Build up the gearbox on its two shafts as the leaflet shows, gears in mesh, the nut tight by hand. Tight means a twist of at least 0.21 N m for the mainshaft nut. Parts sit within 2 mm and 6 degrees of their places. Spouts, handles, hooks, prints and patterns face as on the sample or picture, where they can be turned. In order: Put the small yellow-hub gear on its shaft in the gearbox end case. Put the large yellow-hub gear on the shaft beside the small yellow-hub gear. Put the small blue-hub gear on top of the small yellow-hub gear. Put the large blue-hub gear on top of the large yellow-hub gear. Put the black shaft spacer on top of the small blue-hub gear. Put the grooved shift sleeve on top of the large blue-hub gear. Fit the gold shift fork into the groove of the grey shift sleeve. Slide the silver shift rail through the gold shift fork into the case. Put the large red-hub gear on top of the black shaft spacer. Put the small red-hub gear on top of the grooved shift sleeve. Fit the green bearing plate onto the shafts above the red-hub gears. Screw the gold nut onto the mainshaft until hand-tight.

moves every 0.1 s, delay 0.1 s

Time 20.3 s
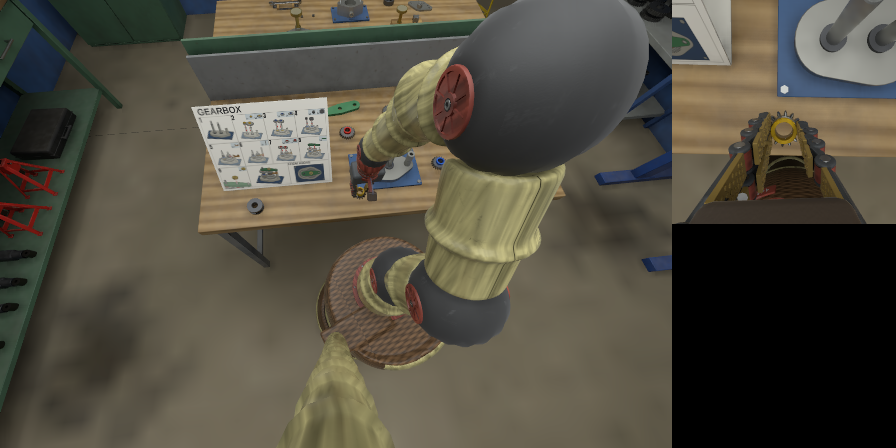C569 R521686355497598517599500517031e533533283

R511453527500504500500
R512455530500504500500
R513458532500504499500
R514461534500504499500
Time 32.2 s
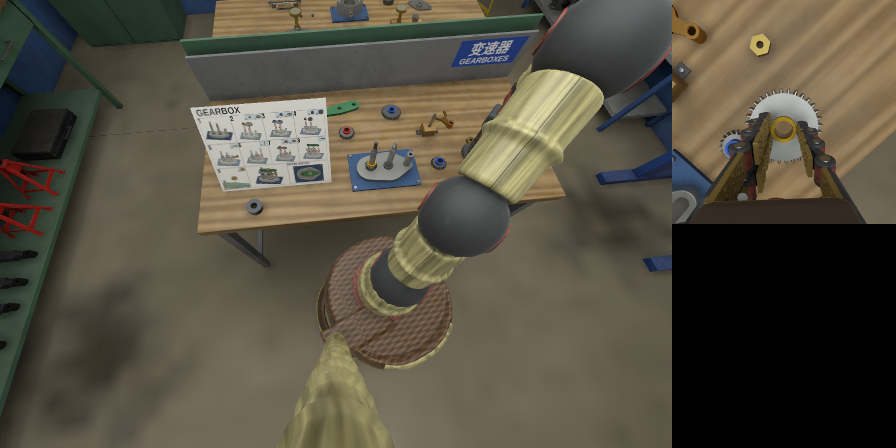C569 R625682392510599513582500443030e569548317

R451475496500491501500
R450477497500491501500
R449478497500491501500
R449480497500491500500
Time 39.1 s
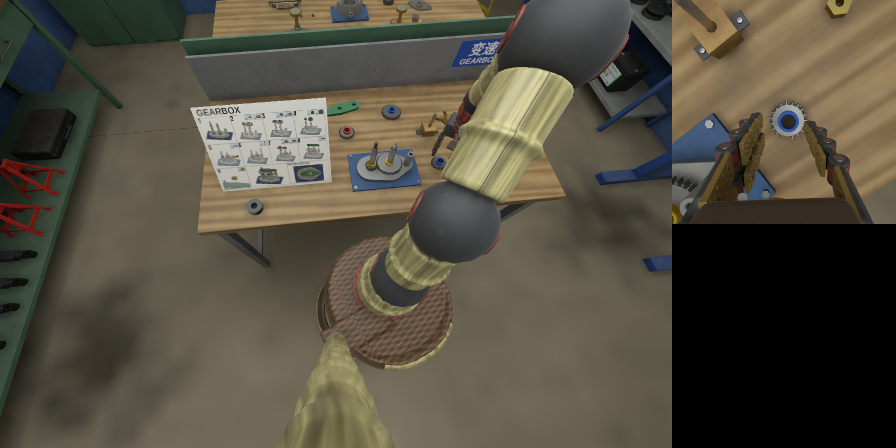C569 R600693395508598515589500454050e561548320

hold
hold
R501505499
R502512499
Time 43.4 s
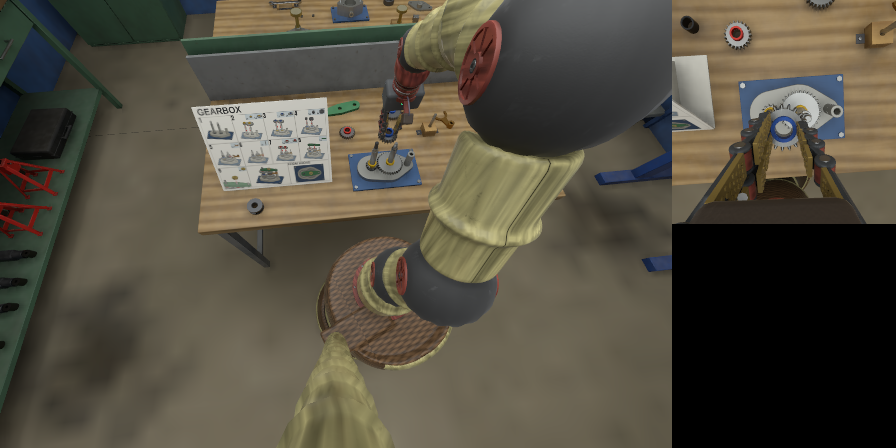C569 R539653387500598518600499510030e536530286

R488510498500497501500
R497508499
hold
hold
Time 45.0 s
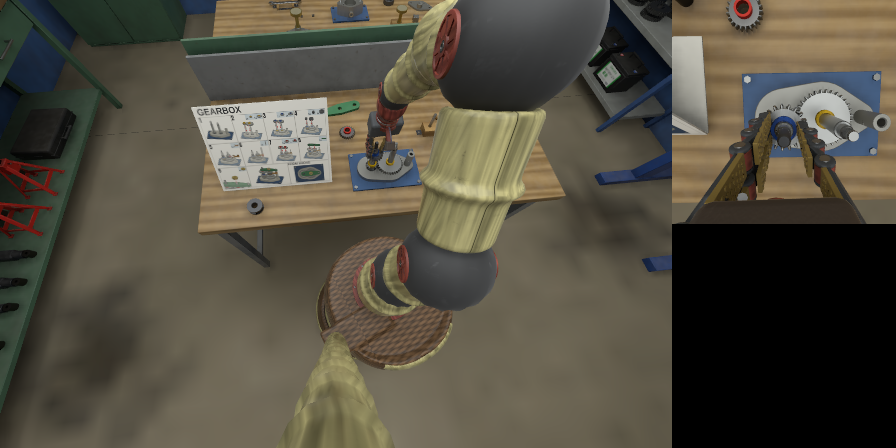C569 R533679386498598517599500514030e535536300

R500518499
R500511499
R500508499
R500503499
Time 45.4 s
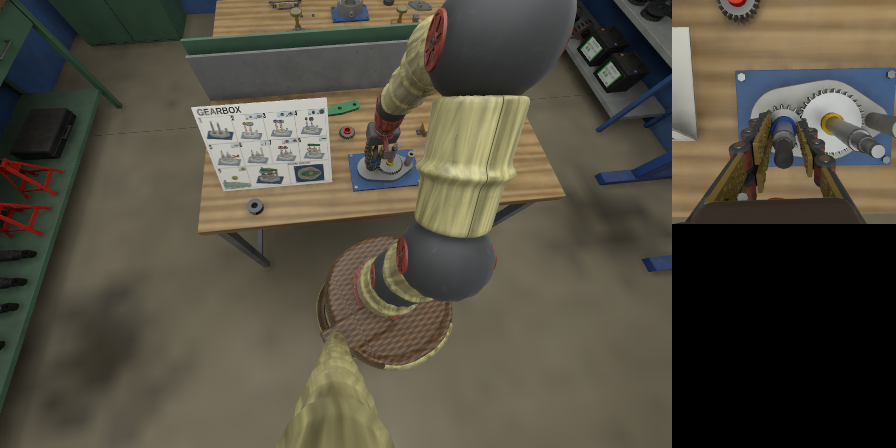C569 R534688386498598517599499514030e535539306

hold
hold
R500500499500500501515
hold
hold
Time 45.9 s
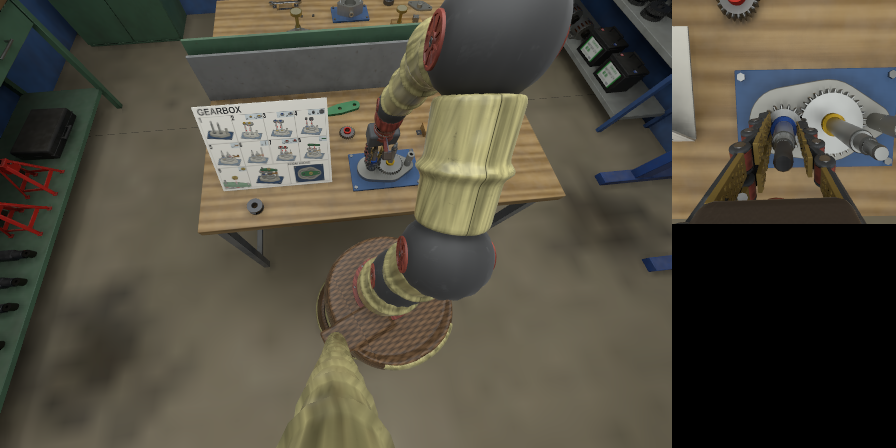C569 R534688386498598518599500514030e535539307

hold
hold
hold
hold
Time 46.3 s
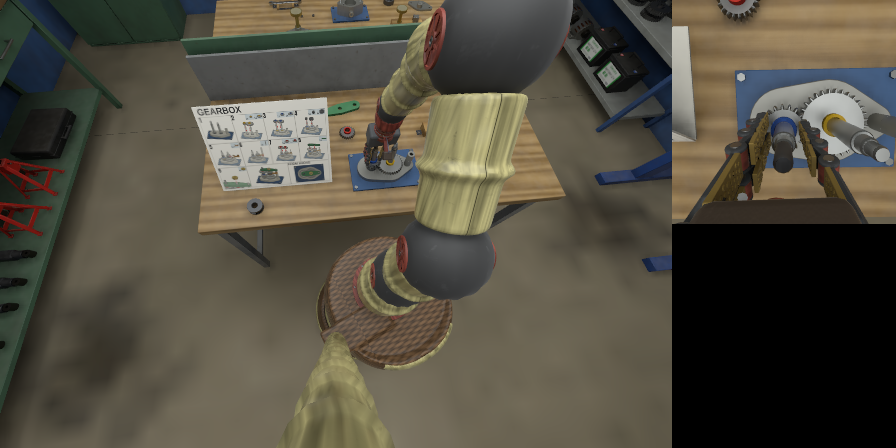C569 R534688386497598517599500514040e535540308

hold
hold
hold
R500491499501500500505
R499484501
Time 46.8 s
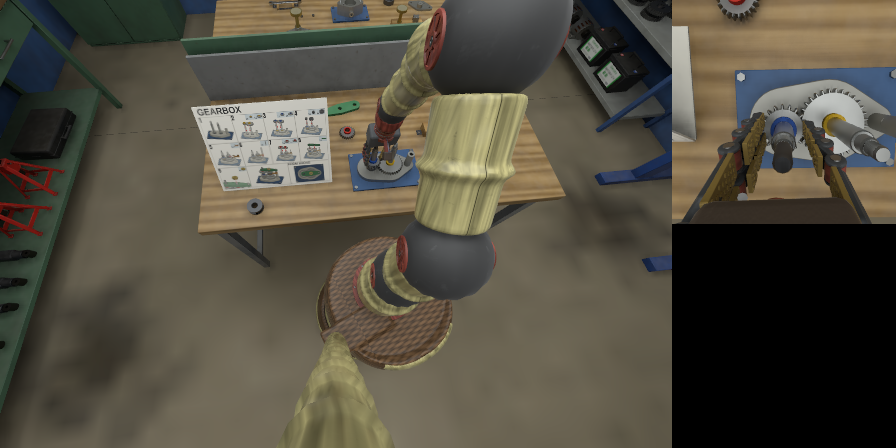C569 R534688386497598517599500514045e535540307

R498479511500501500500
R497479525499502500500
R500484539499503500500
R504491547500504500500
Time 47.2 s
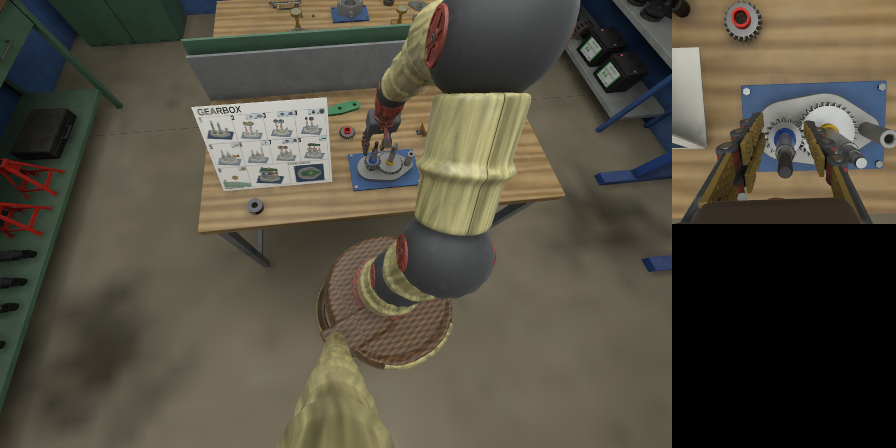C569 R533680394498598517599500512050e535538307

R508496549500504500500
R509498549500505500500
R510500548500505500500
R511502548501505499500
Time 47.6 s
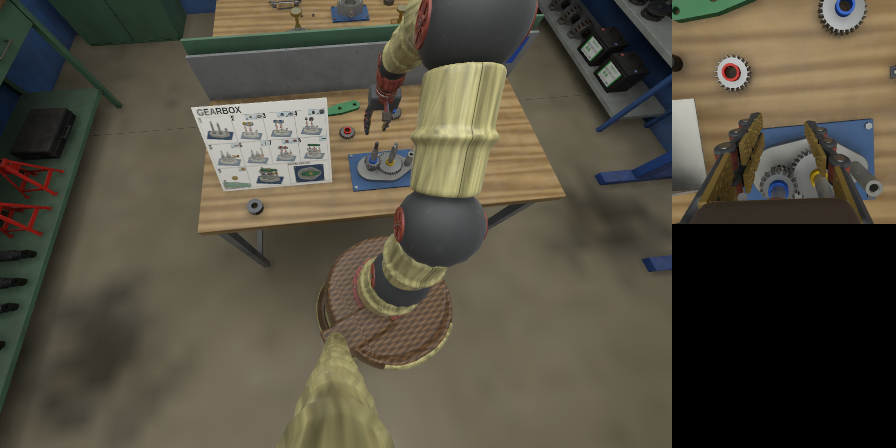C569 R536679415499599516600501505050e535543321

R513504548501505499500
R514505547501505500500
R515507546501505500500
R517509545501505500500
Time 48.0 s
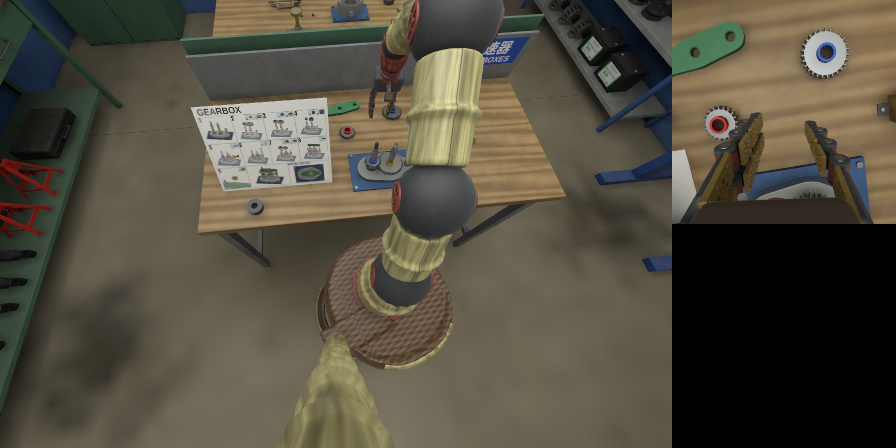C569 R541682437500599515600500497050e537553337

R520511543501505500500
R522512541501505500500
R524514532501504499500
R525514523501503499500
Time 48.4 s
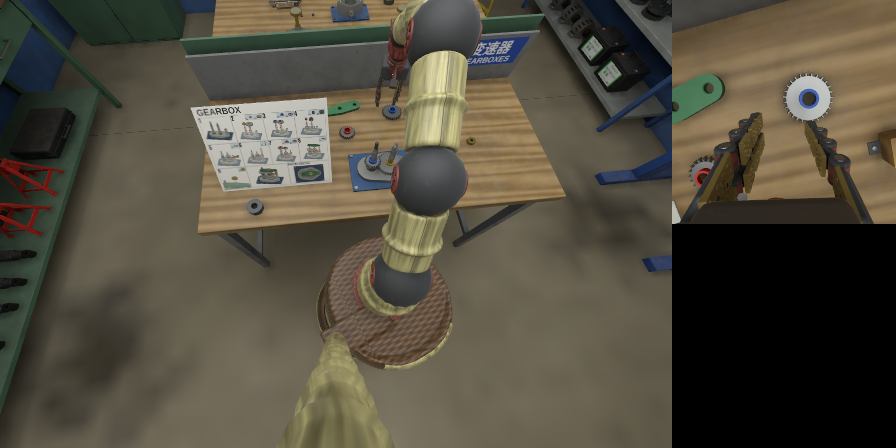C569 R550688455501599515600500490050e541566351

R522511511
R516507502
R508502497
hold
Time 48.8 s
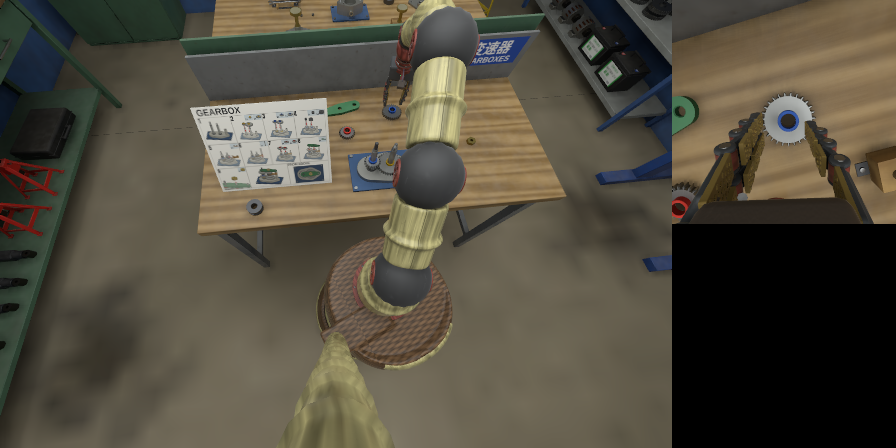C569 R558693460502599515599500488050e545574357

R499498499
hold
hold
hold
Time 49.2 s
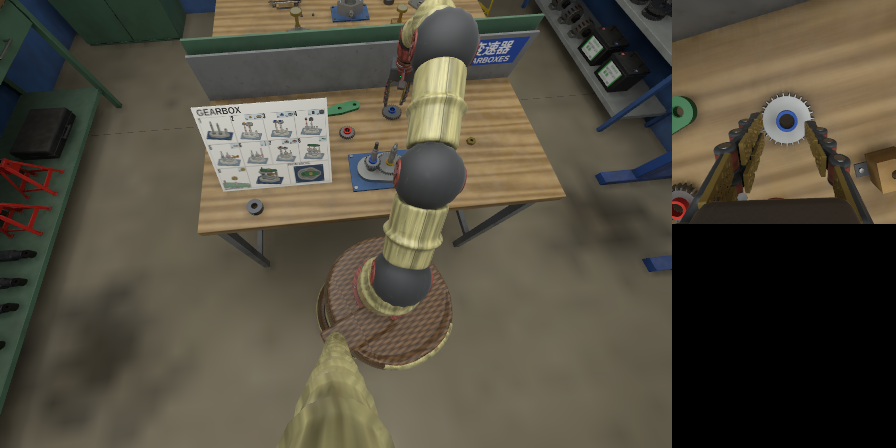C569 R558693460502599515599500488050e545574357

R499497498
hold
R499497498
hold
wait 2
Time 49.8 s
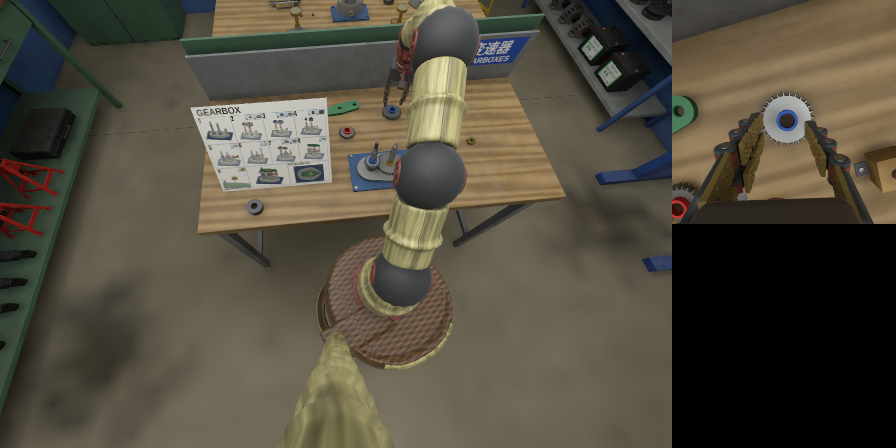C569 R558693460502599515599500488050e545574357

R501505499
R502511500
R503515500500501500500
R502515500
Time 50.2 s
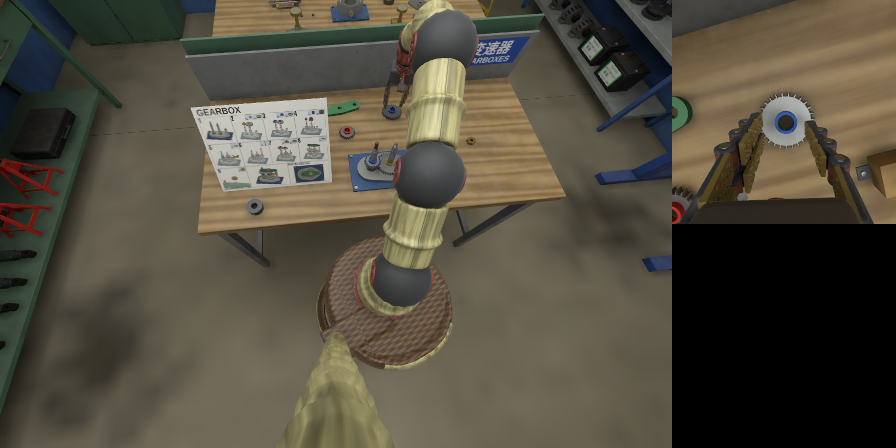C569 R559696460502599515599500488050e546576358

R501514499
R500510499
R500504499
hold
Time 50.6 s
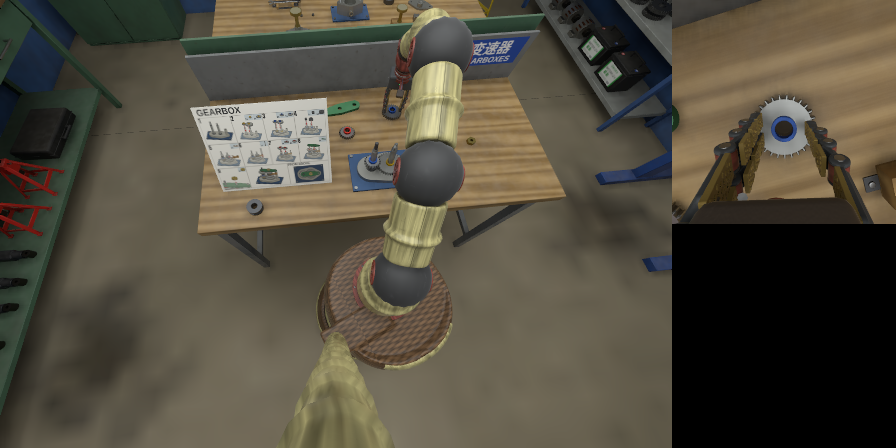C569 R560703460502599515599500487050e546579360

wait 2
R499498498500500500460
R499498498500500500460
R500498499500500500460
R500498499
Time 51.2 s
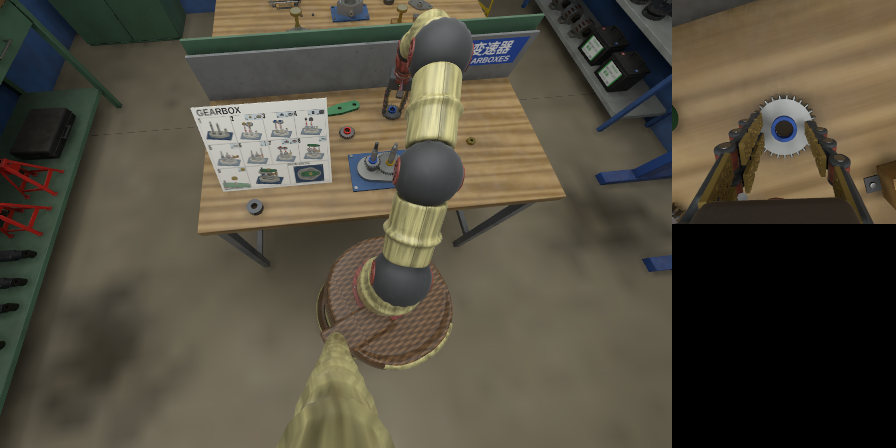C569 R559703460502599515599500487050e546579360

R500498499500500500460
R499498498500500500463
hold
hold
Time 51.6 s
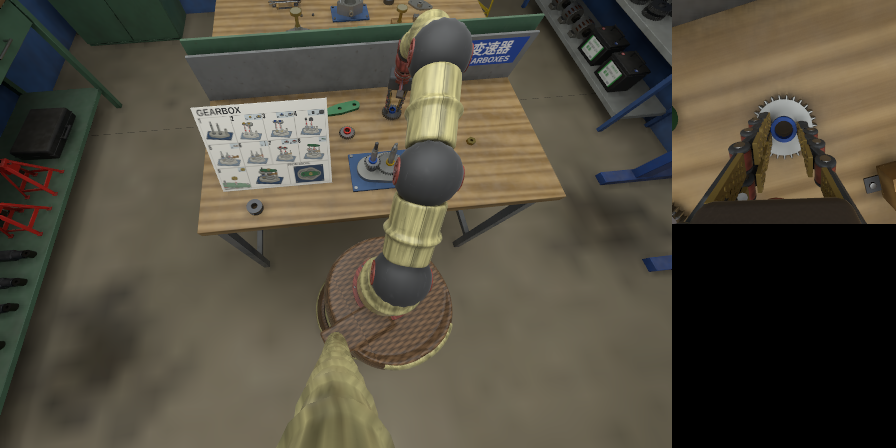C569 R560703460502599515599500487031e546580360

hold
hold
R500491499
R500482497
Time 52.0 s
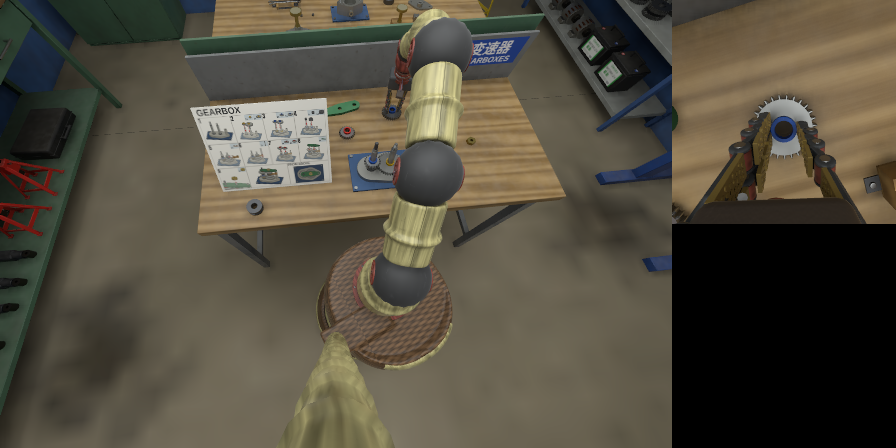C569 R559703460502599515599500487030e546580360

R499470491501500500500
R497462481
R496460470
R495463462
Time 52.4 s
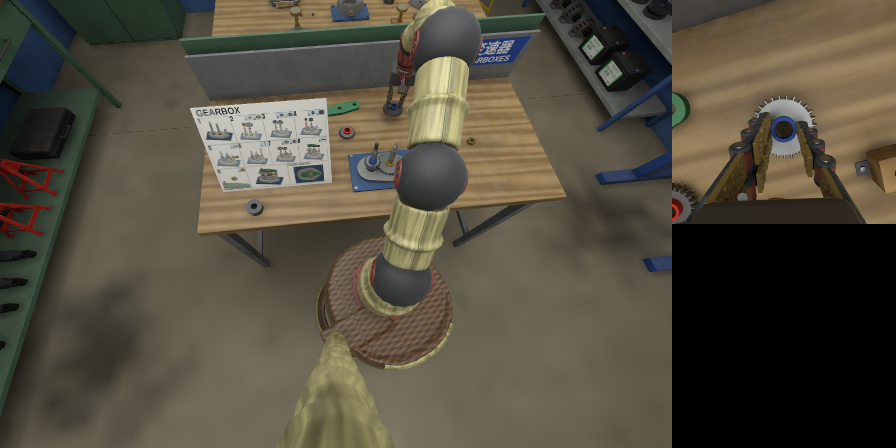C569 R559694456502599516599500487030e545571354

R494467458499501500500
R494468458
R494470456
R494471455
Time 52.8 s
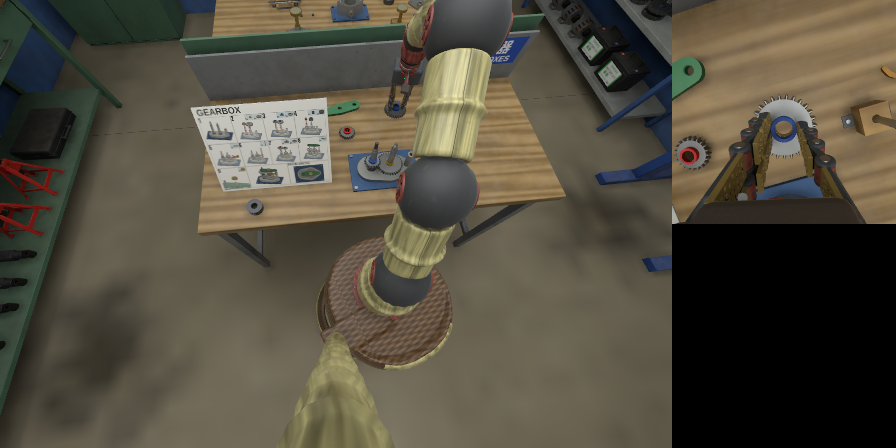C569 R557680440502599516599500487030e544556339

R494472454499501500500
R494473454
R493474454
R493475453499501500500
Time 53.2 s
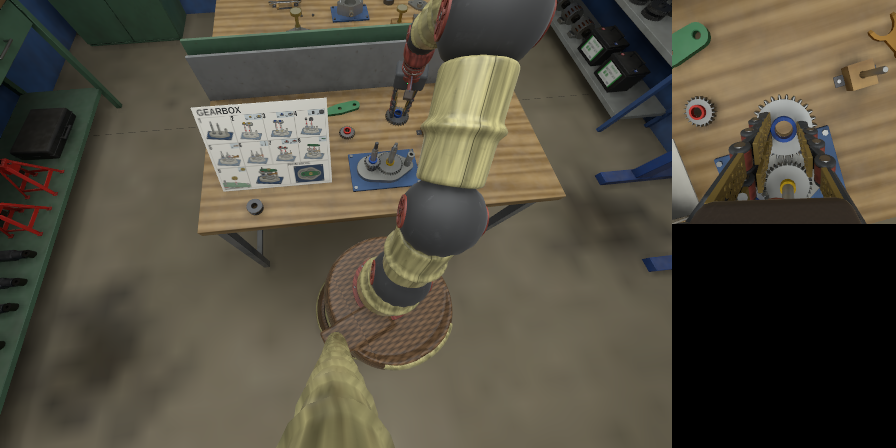C569 R555669421503599516599500486030e541543322

R493477452
R494479452
R494484455
R495489460500501500500
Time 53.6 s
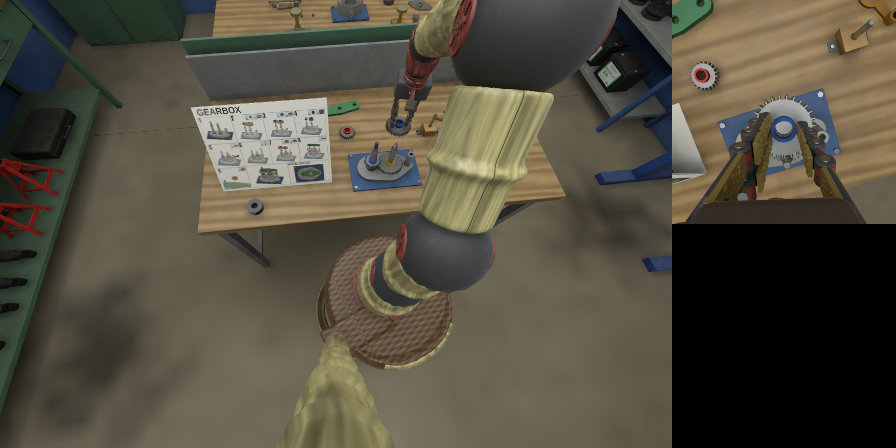C569 R552660401503599515599500485030e539535302

R496496472
R497501483
R499502493
R500499497
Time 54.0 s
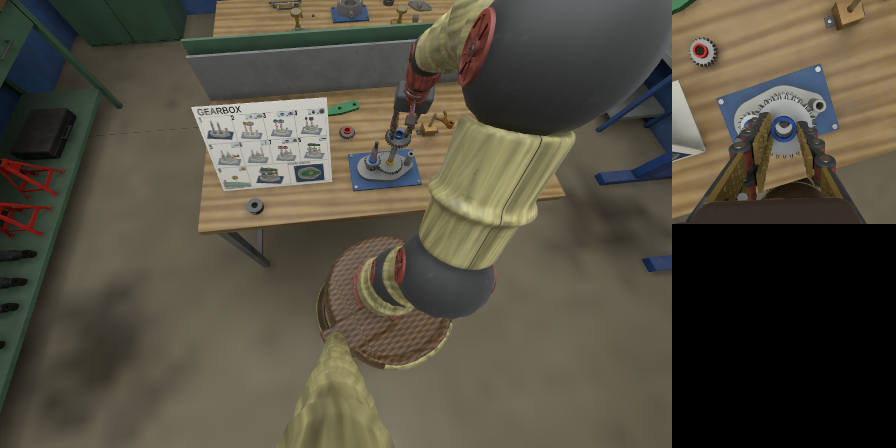C569 R550659389503599516599500484030e538532292

Re500497505
hold
hold
R500505499500498500500
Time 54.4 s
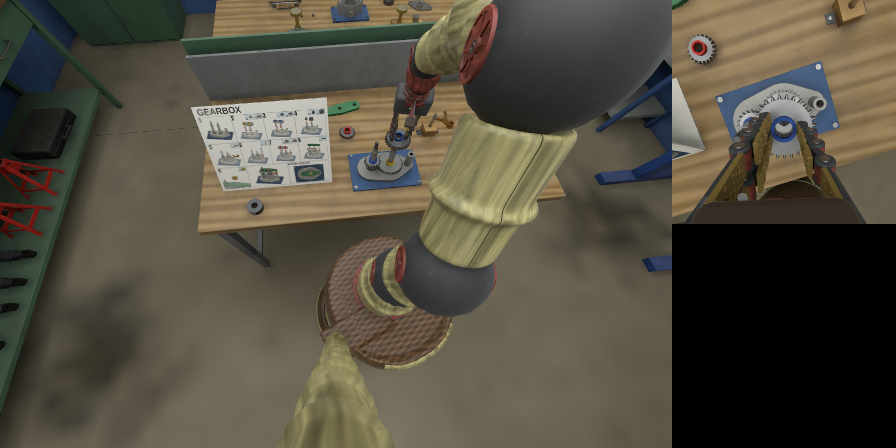C569 R550659388503599515599500484030e538532291

R500513499500497500500
R500518499
R499519499500499499500
R499517499
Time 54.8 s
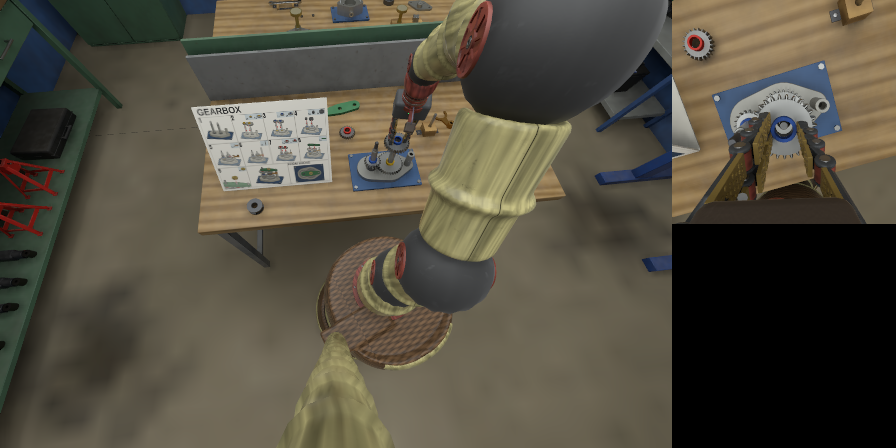C569 R550665388502599515599500487030e538533295

R500515498500500500500
R500518498
R500524499
R499525499
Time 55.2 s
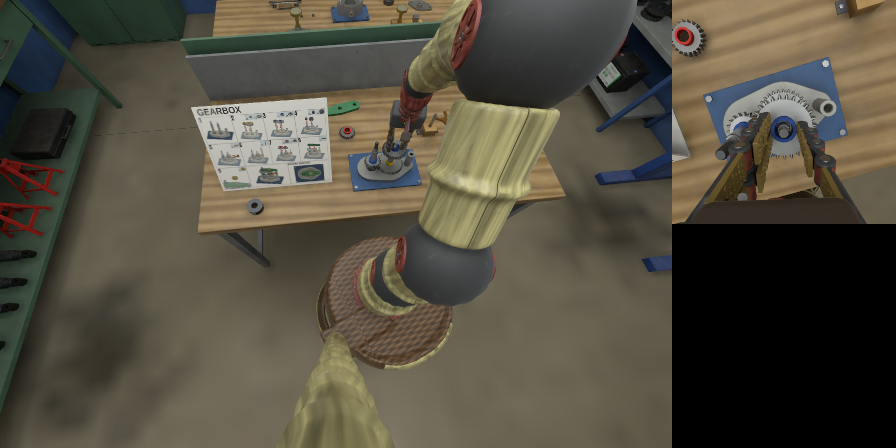C569 R550674388503599515599499487030e539535301

R499520499
R499513498
R499509498
R500507498
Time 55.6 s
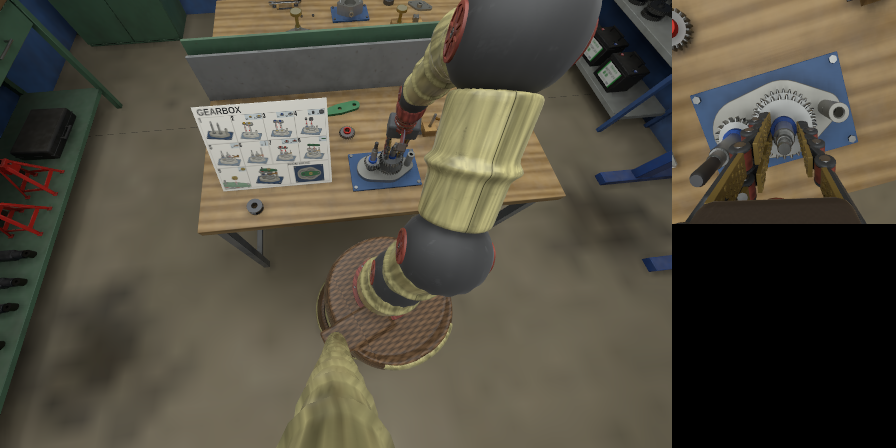C569 R550684388503599514599499487030e539539307

R500506499
R500503499
hold
hold
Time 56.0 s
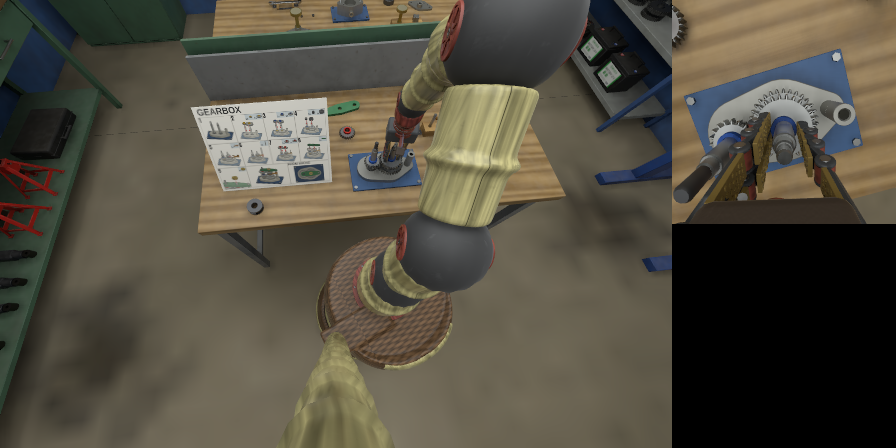C569 R550688388503599515599499487030e540540310

R499499498500500500514
hold
hold
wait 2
R500499499
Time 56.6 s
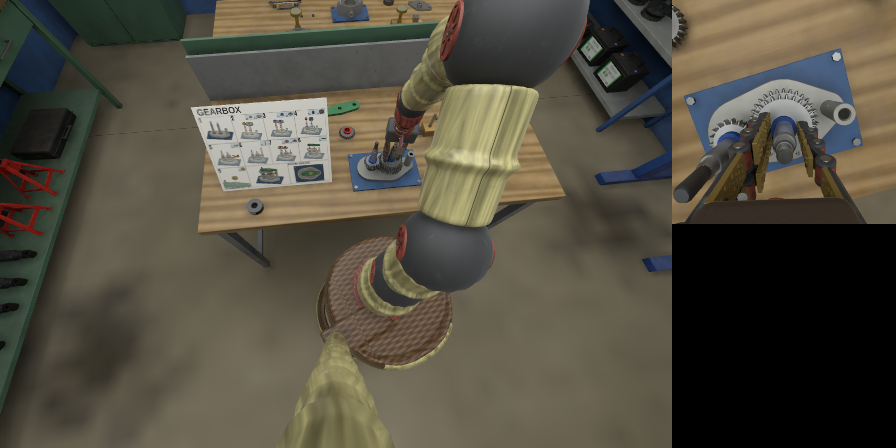C569 R550688388503599514599499487033e540540310

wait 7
R500499499
hold
hold
R500491499500500500505
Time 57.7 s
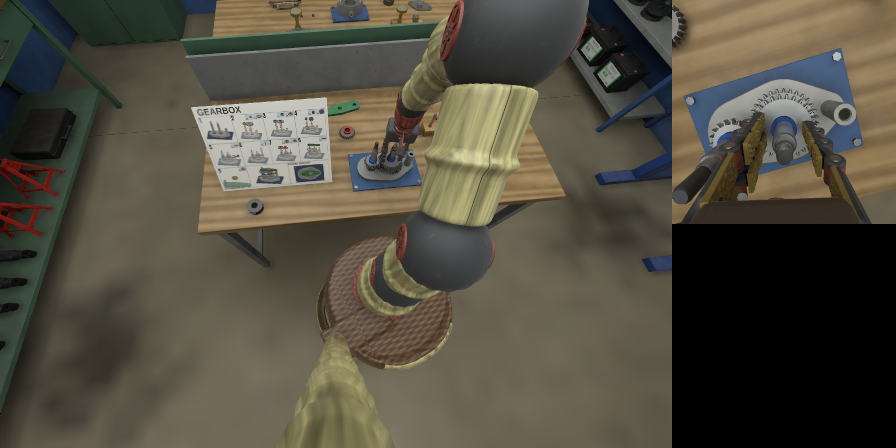C569 R550688388503599514599499487045e540540310

R500481499
R500467499
R499456500
R496450506500503500500
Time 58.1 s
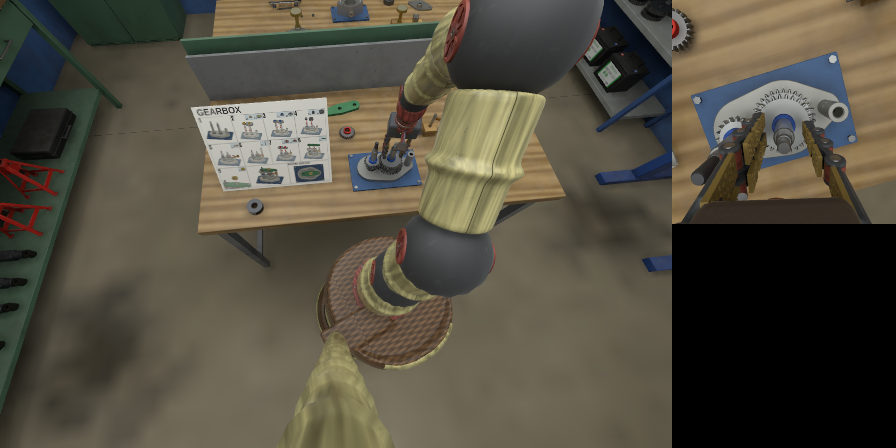C569 R550681388503599514599499487046e539538305

R492450514499506500500
R483460526499508500500
R473472535498510501500
R465485539498511501500
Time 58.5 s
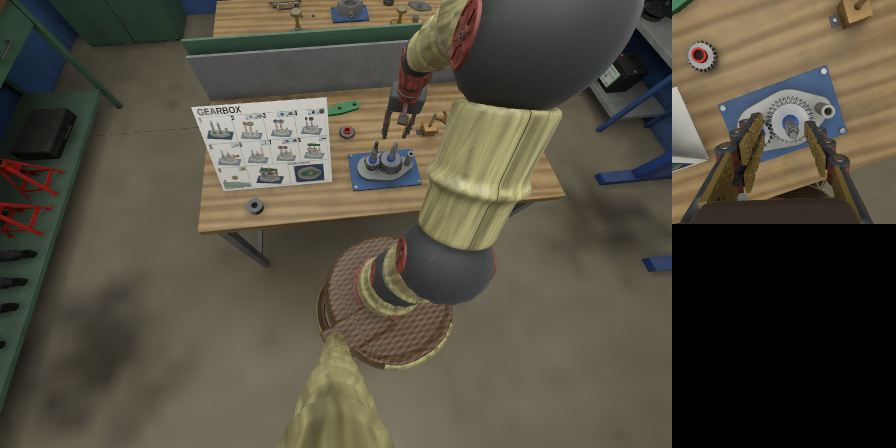C569 R546661395504599514598499479050e537533300

R462493540499512501500
R460501537499513501500
R460505535499513501500
R460511534499513502500
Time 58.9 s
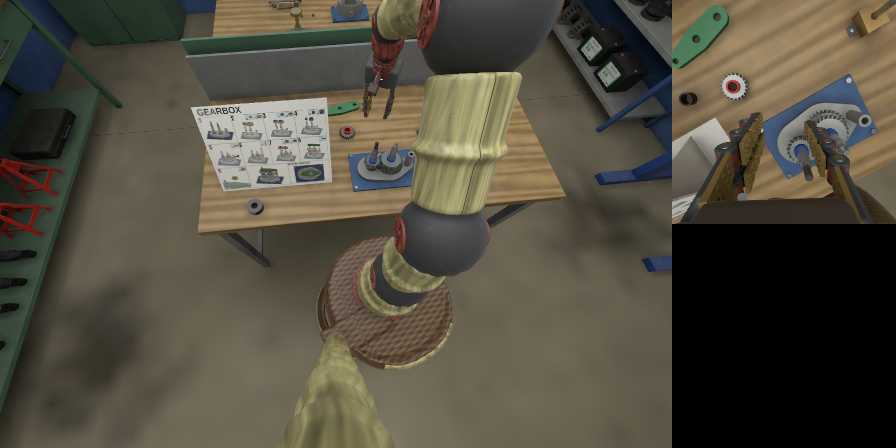C569 R530658411505599510592499462050e532538313

R459515533500513502500
R459518531500513502500
R459521529500513502500
R460525526500513502500
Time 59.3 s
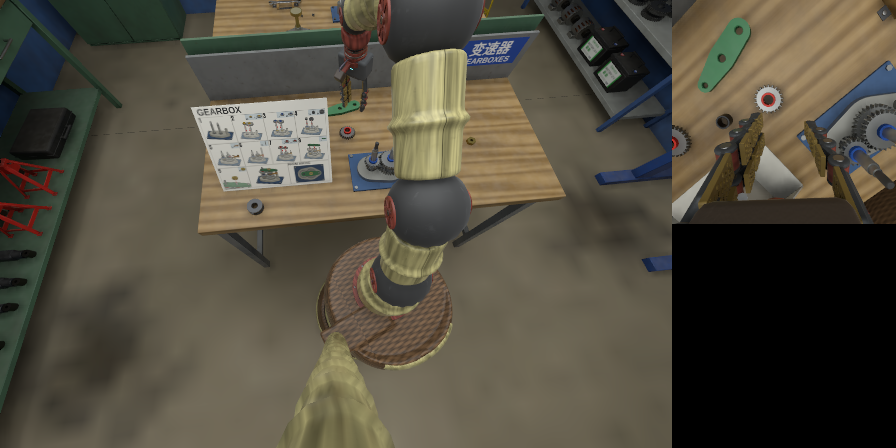C569 R513665426505600506583499444050e525547329

R460528523500513502500
R461532518500512502500
R463536513500511502500
R468538505500509502500
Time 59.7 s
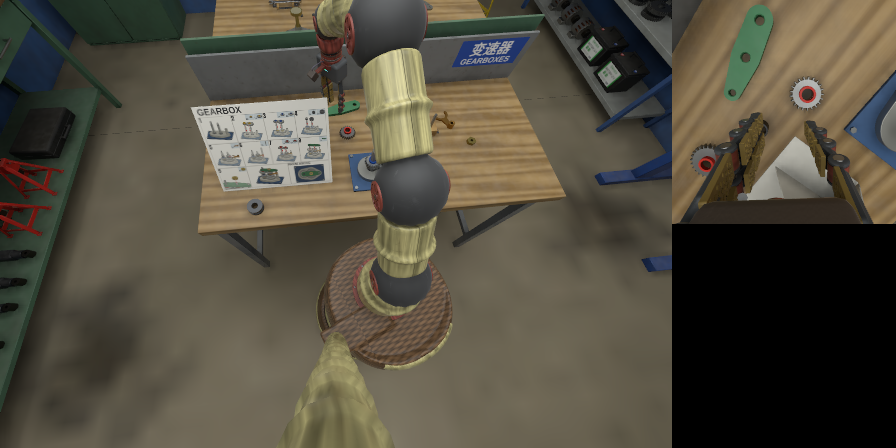C569 R495677436505600503571499429050e516559343

R475536498501508502500
R483528494501505502500
R491517493501503501500
R497508495
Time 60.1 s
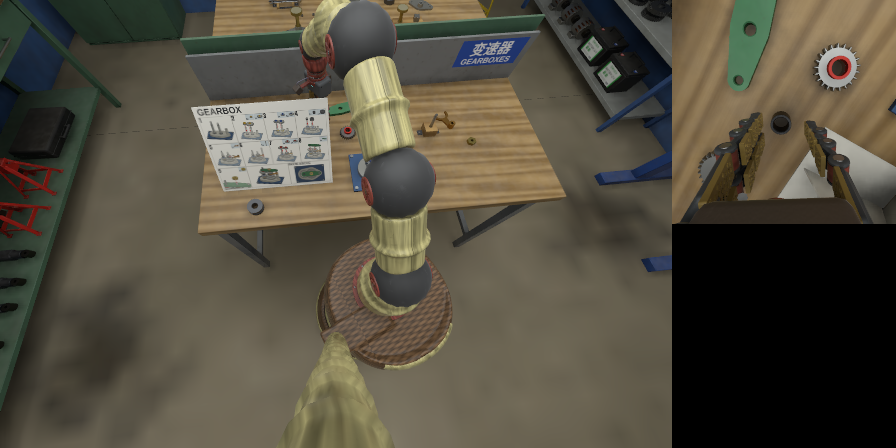C569 R484693437503600502562500421050e510568349

hold
R501499499500500501500
hold
hold
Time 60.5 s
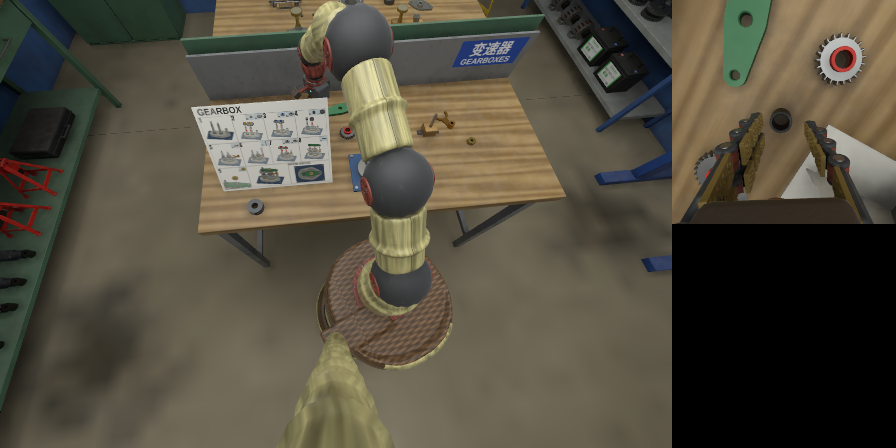C569 R483695436503600503561500421050e509569349

R499505501
R498512502
R498515501
R499513501
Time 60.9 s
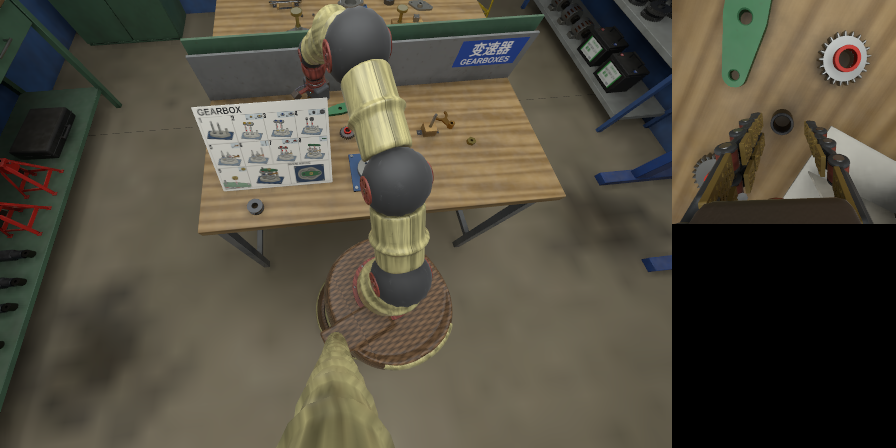C569 R483698437503600502561500421050e508571351

R500512499
R500510499
R500505499
hold
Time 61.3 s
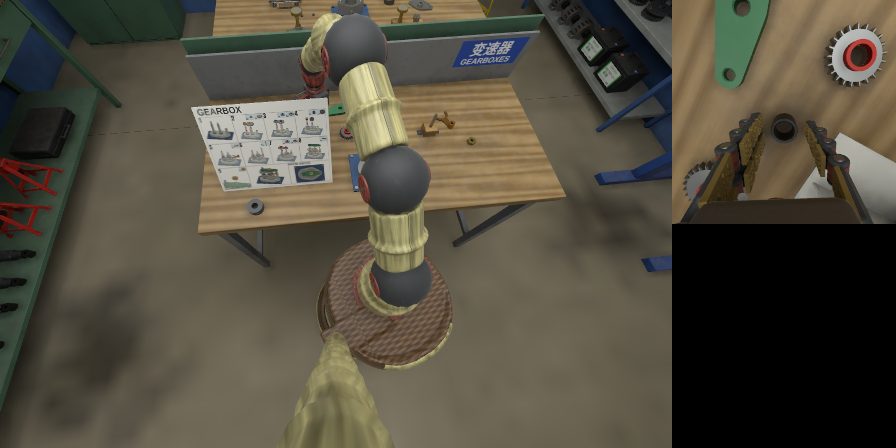C569 R482704437503600502561500421050e508575353

hold
hold
hold
R501499499500500500460
R501499499500500500460
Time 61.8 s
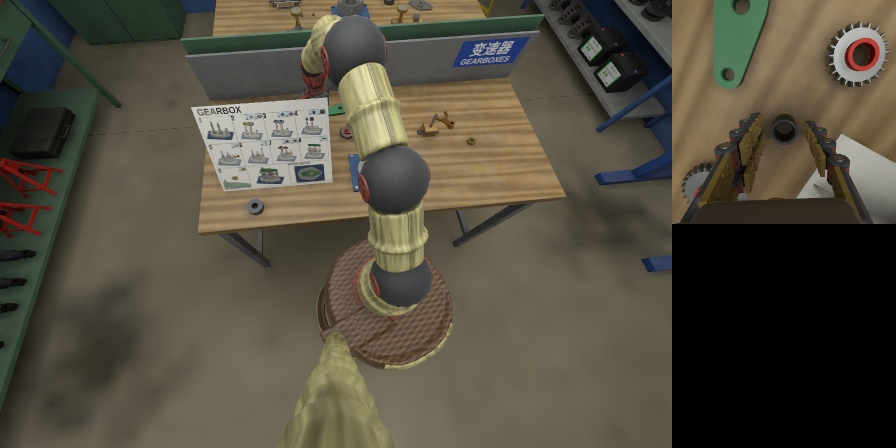C569 R482705437502600503561500421050e507575353

R501498499500500500460
hold
R500498499501500500460
R500498499501500500462
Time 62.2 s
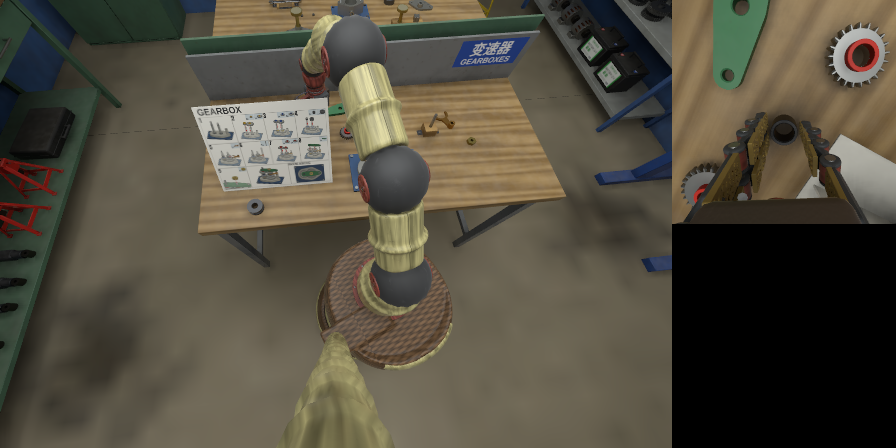C569 R482705437503600503561500421034e508575353

R500498499500500500500
hold
hold
hold
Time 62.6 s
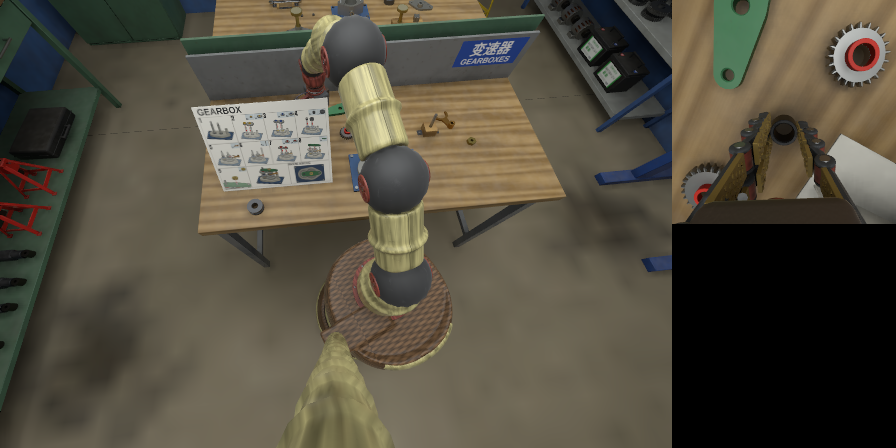C569 R482705437503600503561501421030e507575353

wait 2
R500491499
R500482499
R501470499500499500500
R504462499500498500500
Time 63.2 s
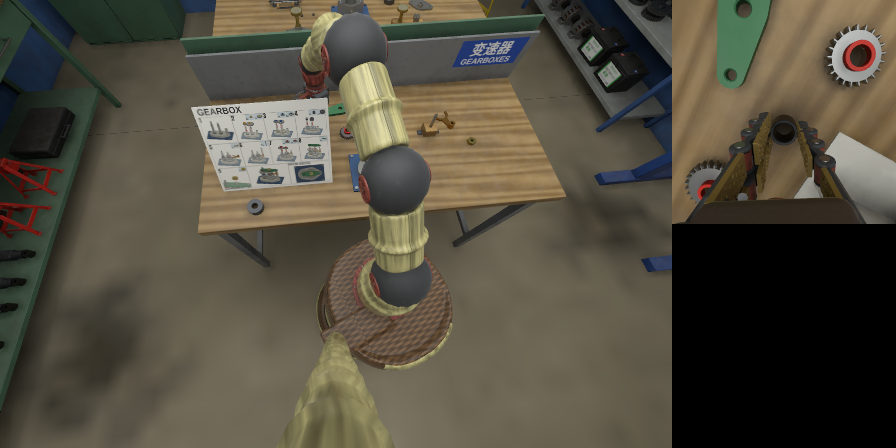C569 R482702437503600503561501421030e508573351

R510456497500496500500
R518454494499493500500
R525457488499490500500
R531462483500489500500
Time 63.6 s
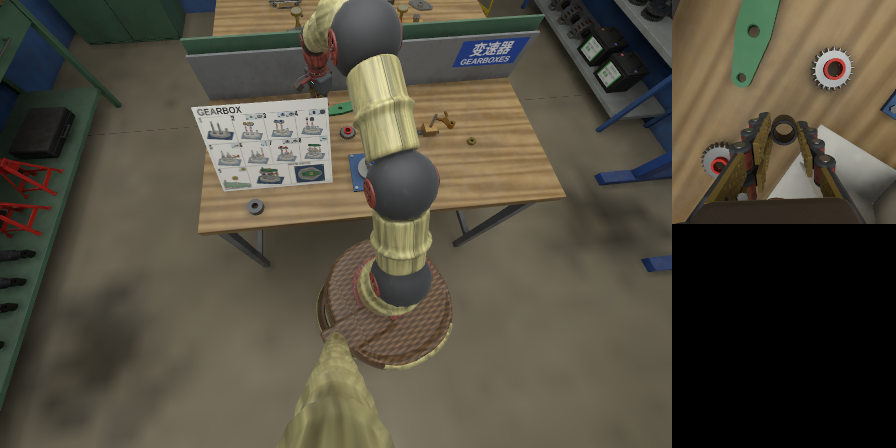C569 R487685436502600503566501425030e512563345

R535467478500488499500
R536471475499487499500
R537476473499487499500
R538479471499487499500
